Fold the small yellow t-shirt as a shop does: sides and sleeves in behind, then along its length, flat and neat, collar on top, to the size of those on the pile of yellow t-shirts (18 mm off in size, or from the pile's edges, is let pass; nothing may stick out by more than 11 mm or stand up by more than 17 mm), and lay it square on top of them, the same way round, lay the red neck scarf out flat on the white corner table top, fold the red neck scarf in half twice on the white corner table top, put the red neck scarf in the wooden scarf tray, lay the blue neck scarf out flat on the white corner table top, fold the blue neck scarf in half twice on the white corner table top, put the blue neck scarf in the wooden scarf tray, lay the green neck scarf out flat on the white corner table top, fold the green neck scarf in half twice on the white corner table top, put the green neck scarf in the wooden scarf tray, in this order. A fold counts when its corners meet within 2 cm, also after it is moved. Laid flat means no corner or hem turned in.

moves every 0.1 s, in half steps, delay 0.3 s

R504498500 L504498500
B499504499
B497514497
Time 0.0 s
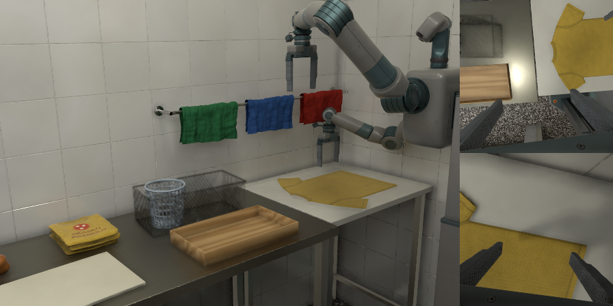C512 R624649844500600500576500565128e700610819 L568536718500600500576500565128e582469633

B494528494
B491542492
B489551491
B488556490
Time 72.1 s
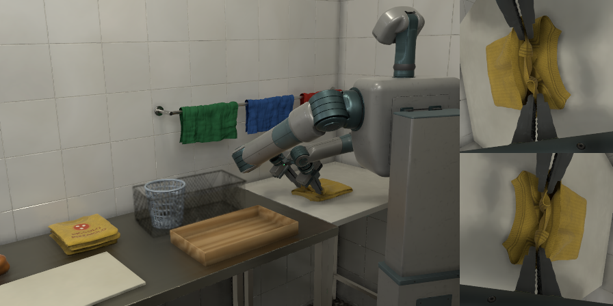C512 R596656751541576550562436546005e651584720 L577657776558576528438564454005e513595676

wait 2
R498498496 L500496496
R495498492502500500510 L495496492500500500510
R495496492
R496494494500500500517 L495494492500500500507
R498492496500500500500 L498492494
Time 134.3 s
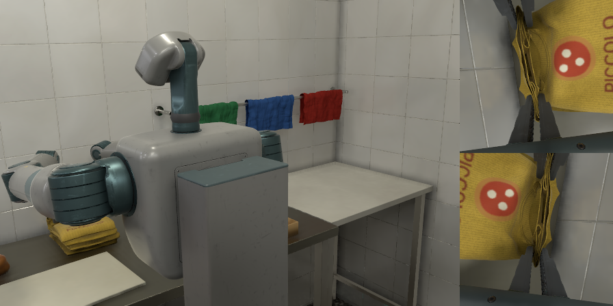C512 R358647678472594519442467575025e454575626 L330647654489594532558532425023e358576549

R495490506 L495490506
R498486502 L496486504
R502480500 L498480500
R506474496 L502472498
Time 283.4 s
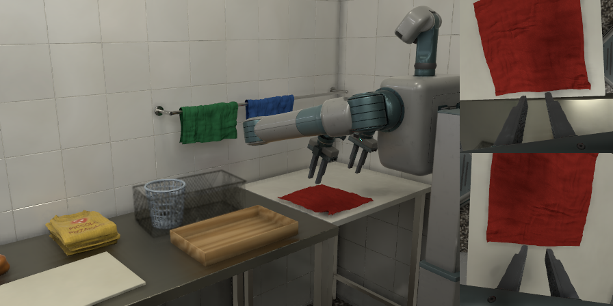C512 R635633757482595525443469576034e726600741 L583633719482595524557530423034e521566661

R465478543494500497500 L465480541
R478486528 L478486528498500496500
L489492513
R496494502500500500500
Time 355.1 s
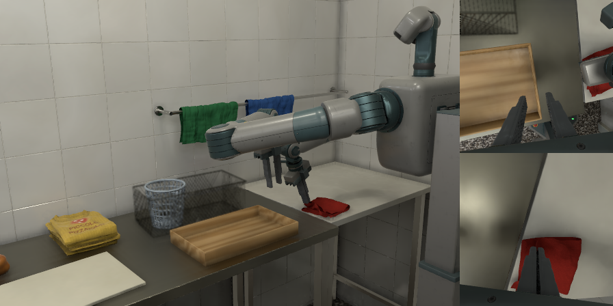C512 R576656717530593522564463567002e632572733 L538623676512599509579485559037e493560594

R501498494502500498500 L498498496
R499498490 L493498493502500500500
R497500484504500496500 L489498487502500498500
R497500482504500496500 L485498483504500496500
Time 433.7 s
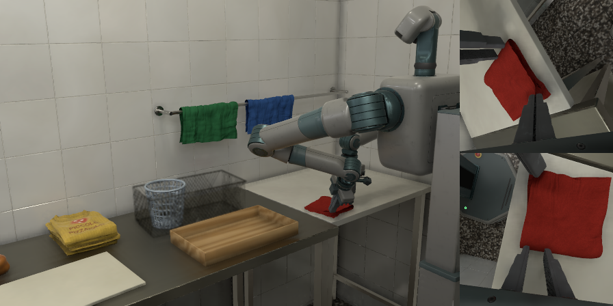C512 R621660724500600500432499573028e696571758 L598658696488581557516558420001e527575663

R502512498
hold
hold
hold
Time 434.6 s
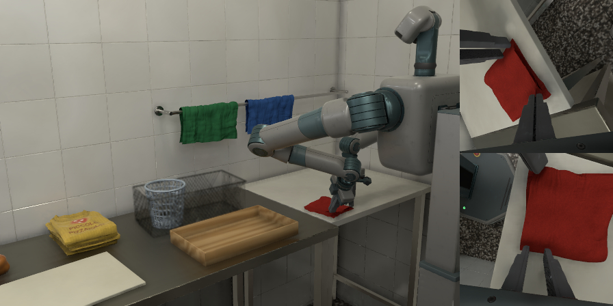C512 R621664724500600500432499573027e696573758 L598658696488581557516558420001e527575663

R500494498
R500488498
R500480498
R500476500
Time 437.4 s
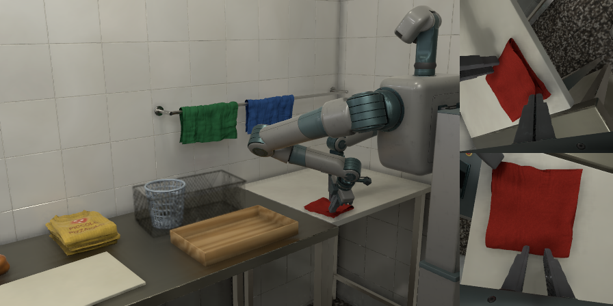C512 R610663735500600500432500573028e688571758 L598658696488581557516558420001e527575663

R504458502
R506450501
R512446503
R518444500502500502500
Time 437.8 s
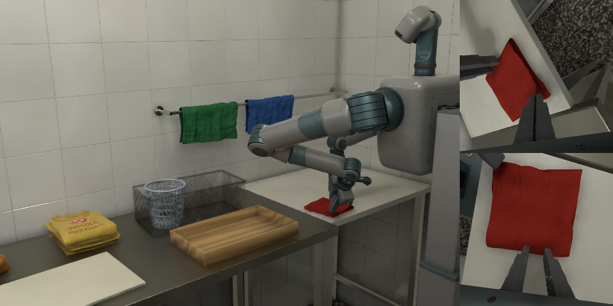C512 R610663735500600500431500573028e689571758 L598658696488581557516558420001e527575663

R528448500
R536452499504500504500e535468509
R542462496
R540470497
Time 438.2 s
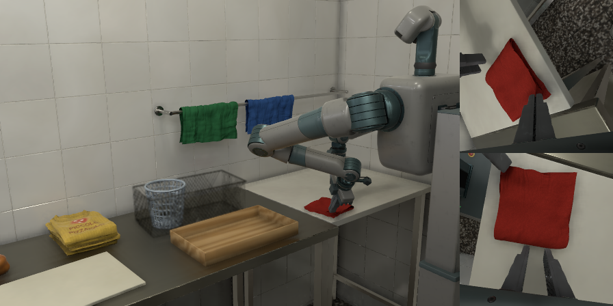C512 R612653736499600501431499573028e691566759 L598658696488581557516558421001e527575663

R526480496
R514490497
hold
hold
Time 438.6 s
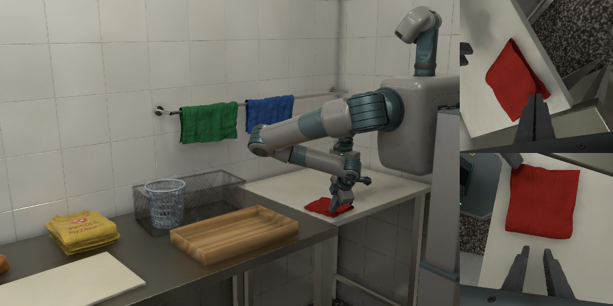C512 R618648736498600503432497573028e698562761 L598658696488581557516558420001e527575663

L500502498
L500504498502500500513
L500500502
L499496506
L499494506500500500500
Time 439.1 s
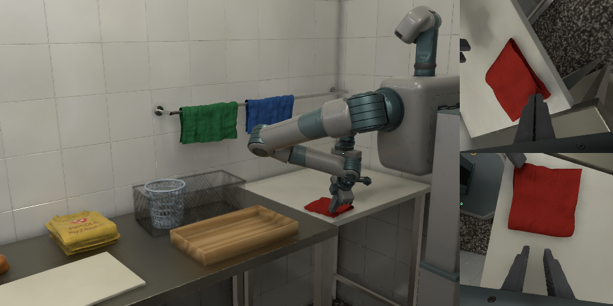C512 R619647736498600502432497573028e699561761 L598659696488581557516558421001e527575663

hold
L500496498
L501494494500500500504
L503492490
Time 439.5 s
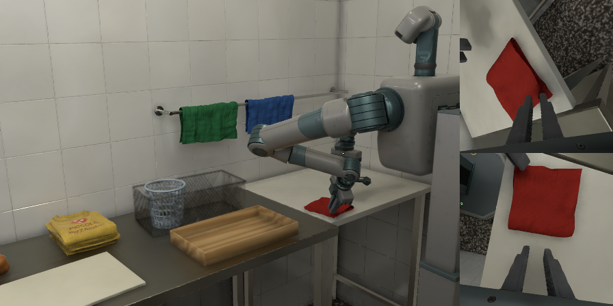C512 R619647736498600502432497573028e699561761 L598658697488581558516559421014e527575662

L503492486500500500504
L504490482
L504490478500500500510
L506488473
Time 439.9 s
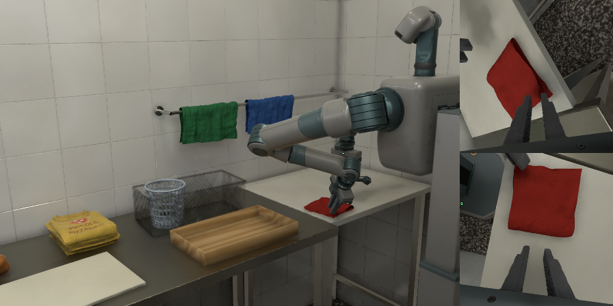C512 R619647736498600502432497573028e699561761 L598658697489581558516559421022e527575663

L505488469500500500508
L507488465
L507488465500500500505e504506500
L507490467e504506502
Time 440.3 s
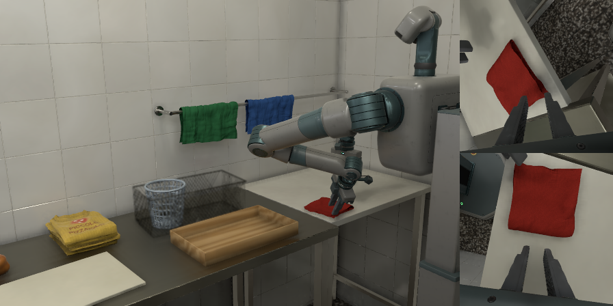C512 R619647736498600502432497573028e699561761 L599656694489581558516559421040e527576662

L506492471
L504494480
hold
hold
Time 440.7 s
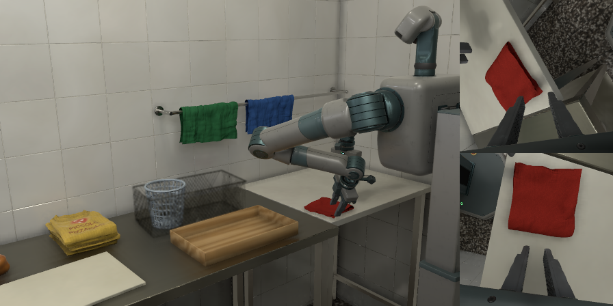C512 R619647736498600502432497573028e699561761 L600655688489581558516559421045e527577662

hold
hold
R498498494 L500498498503492492500
R493498493500500500503 L500498498505484484500
R489498487 L498500496506476477500
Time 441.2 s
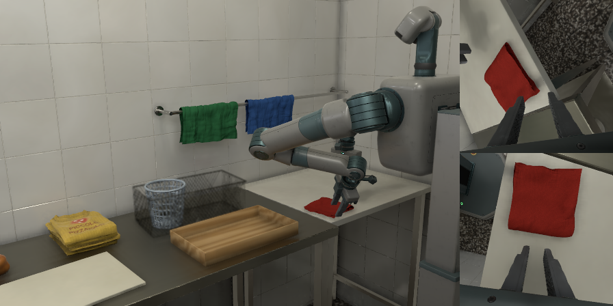C512 R619647736498600502432497573028e699561761 L600654687489581557516559421045e528578662

R487498485 L498500496506472473500
R485500483 L498500496506472471500
R485500483500500500504 L498498498506470471500
R482500481 L500500496506470471500e474522454
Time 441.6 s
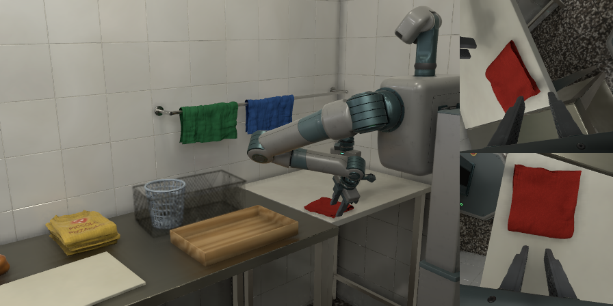C512 R618647735498600502432497573031e698561761 L600654687490581558528558424045e526581659

R480500480500500498503 L500498496506470471500
R480502480 L500500496505470469500
R478504478498500498500 L500498496505470469500
R478504478 L498500496503470470500
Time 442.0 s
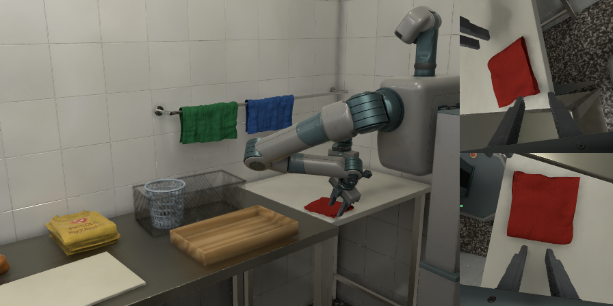C512 R616647733498600502432497573038e695562760 L600654687493580559549554432045e522585651

R478504478498500500505 L500498498503470470500
R480504478 L500500498503468468500
R478506478500500498503 L500498498503468468500e482520447
R478506478 L500498496503468468500
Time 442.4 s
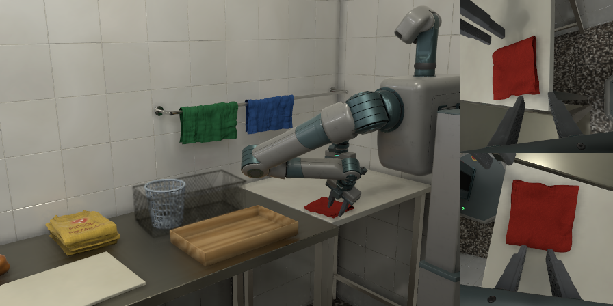C512 R612648729499600501431498573043e690563760 L600654686497580560568546443045e519590643

R478508478498500498500 L498498496503468468500
R476510476 L500500496503468466500
R476512476500500500503 L500500498503468466503e486516449
R476514476 L500498498501468466500
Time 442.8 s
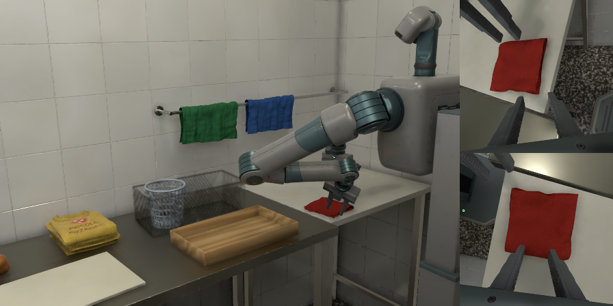C512 R609649727500600501431499573045e685564759 L599654686500579561583534456045e516594635

R478518478 L498498498501468466500
R482520481 L500498498501468466500
R487522485 L500500496501468466500
R491522493 L500498498499468466500
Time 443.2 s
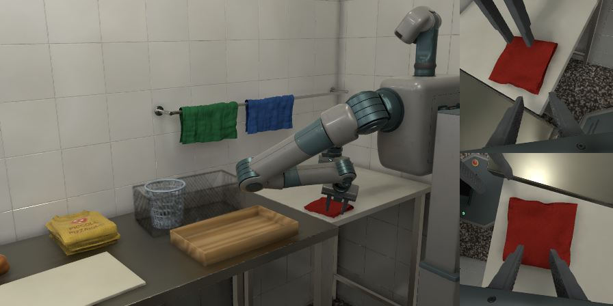C512 R604651723500600500431500573048e680567758 L599655686504578562595515474048e514597627

R498522496 L500500496499468466500
R500522498 L500498498499468466500
R502522498 L500498498499468466500e494508456
R502522498 L500498498497468464500
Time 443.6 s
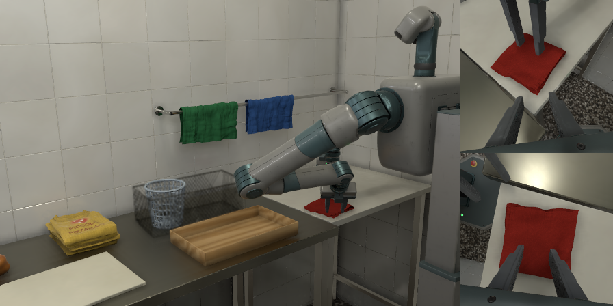C512 R602655721500600501431500573048e677569756 L599655686507577563599499490048e513600618

R500522498 L502500498497470464500
R502522498 L500500496497470466500
R502522498 L500500498497470466500
R502520500 L500498498497470466500
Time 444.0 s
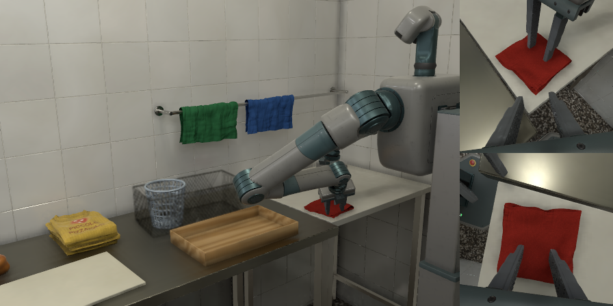C512 R602659720500600501431500573048e676572755 L598654686511576564597477510048e513602611

R502516500 L500500498495470466500
R502510500 L502498498495470466500
L502500498495470466500e499506466
L500498498495470466500
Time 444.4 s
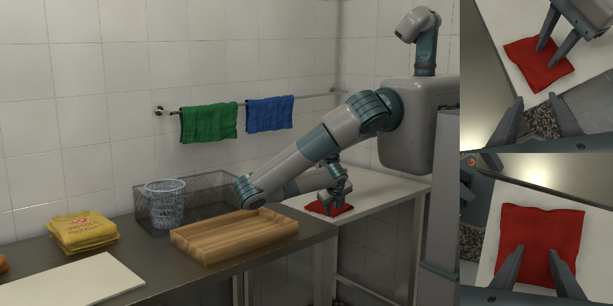C512 R602663720500600501431500573048e676574755 L598655685515575564587460527048e513604604

L500498498495472466500
R506498499 L500498498495472466500
R510498499 L502498496495474466500
R514498499 L500498496493474468500
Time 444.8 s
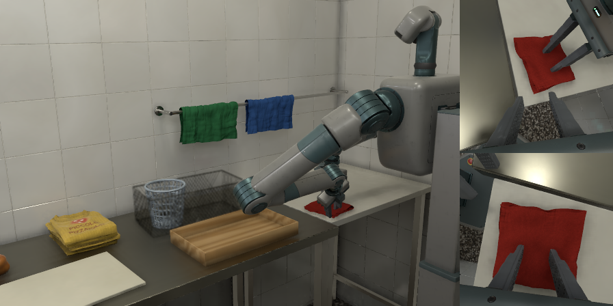C512 R602664720500600501431500573048e676575754 L598655685518574565575447540048e514606598

R516498497e510494505 L502500498493474468500
R518498497 L502500498494474470500
R518498498 L500500498494474470503
R518498498 L500498498494476470500
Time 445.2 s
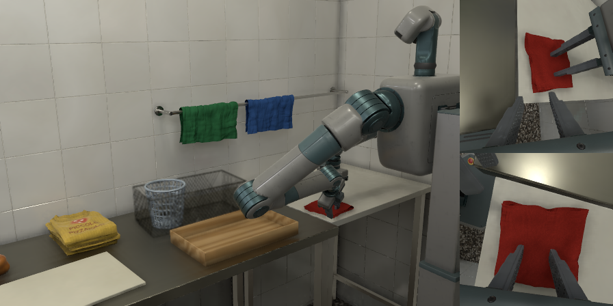C512 R603664720500600501431500573048e677575755 L598655685522572565554435554048e514607592

R516498499 L500498498494478472500
L502500498494484480500
L502500498497490488500
L502498500
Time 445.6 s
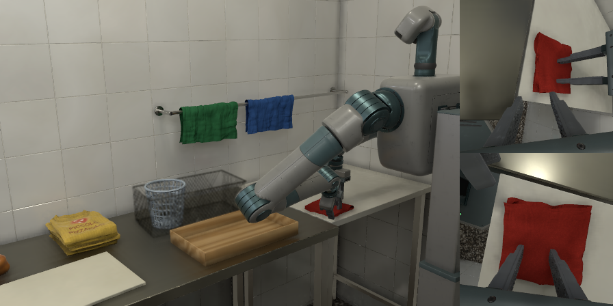C512 R605664720500600501431500573048e679574755 L597655685525571566534430563051e515608587

hold
hold
hold
hold
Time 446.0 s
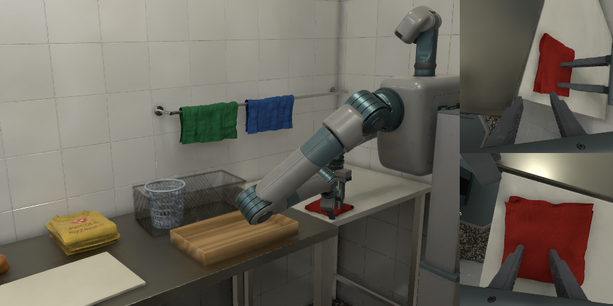C512 R606664720500600501431500573048e680574755 L597655685526571566526429566051e516609585

hold
hold
hold
R504500500 L504500500
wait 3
L502498500
R502498500
hold
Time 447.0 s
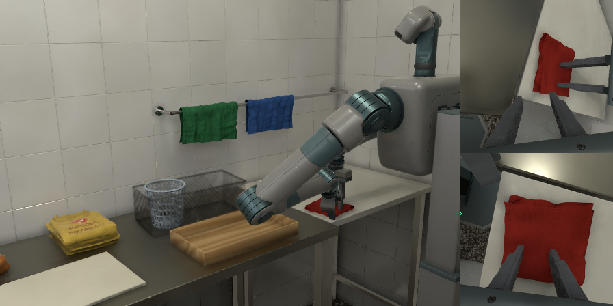C512 R607664720500600501431500573048e680574755 L598655685526571566526429566051e516609585

R500498500
R498498500
R494498499
R490498499
R488498499
R488498501
R488498501
R490498499
